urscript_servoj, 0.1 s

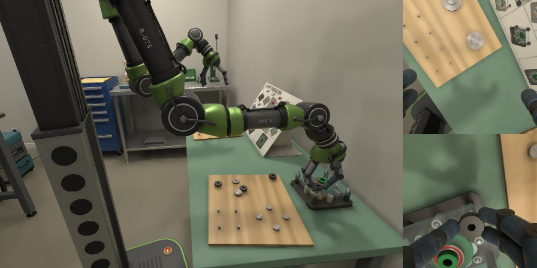R joints 14 13 78 -12 -53 -161, 590 -360 91, -2 1 -100, -88 48 2, 20, tips 0 -19 146, 12 17 147, -12 19 146. L joints 17 5 123 38 -97 127, 515 280 306, 17 3 -98, 65 -75 10, 111, tips 0 65 146, 12 -64 147, -12 -64 147. Torso joints 825. Base. Camera 74 -748 515, 30 86 -41, 94 -34 -3
servoj([0.2360, 0.2242, 1.3601, -0.2039, -0.9331, -2.8088]) # right
rq_move(215) # right
set_thumb([0.000, -0.019, 0.146]) # right
set_index([0.012, 0.017, 0.147]) # right
set_middle([-0.012, 0.019, 0.146]) # right
servoj([0.2983, 0.0897, 2.1513, 0.6554, -1.6904, 2.2106]) # left
rq_move(30) # left
set_thumb([0.000, 0.065, 0.146]) # left
set_index([0.012, -0.064, 0.147]) # left
set_middle([-0.012, -0.064, 0.147]) # left
set_torso([0.825])
set_base([0.000, 0.000, 0.0000])

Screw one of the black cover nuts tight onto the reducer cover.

servoj([0.2378, 0.2272, 1.3477, -0.2042, -0.9234, -2.8083]) # right
rq_move(246) # right
set_thumb([0.000, -0.013, 0.144]) # right
set_index([0.012, 0.011, 0.145]) # right
set_middle([-0.012, 0.015, 0.145]) # right
rq_move(29) # left
set_index([0.012, -0.065, 0.147]) # left
set_base([0.000, 0.000, 0.0003])
